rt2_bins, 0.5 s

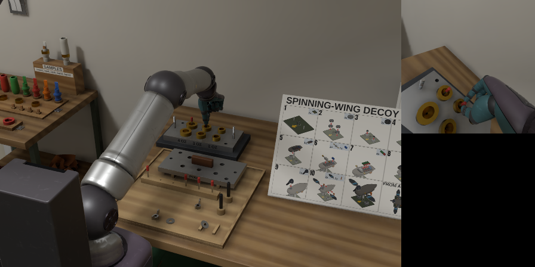R 821 23 79, 2 0 -100, 99 12 2, 2, tips 15 33 124, 16 56 126, 6 44 65, -10 42 58, -22 41 52. Base. Camera -688 -551 943, 81 32 -49, 36 -93 -1

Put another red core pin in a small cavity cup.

0 61 116 149 128 125 137 213 128 123 128 127 136 128 128 128 132 128 127 133 128 127 132 128 128 128
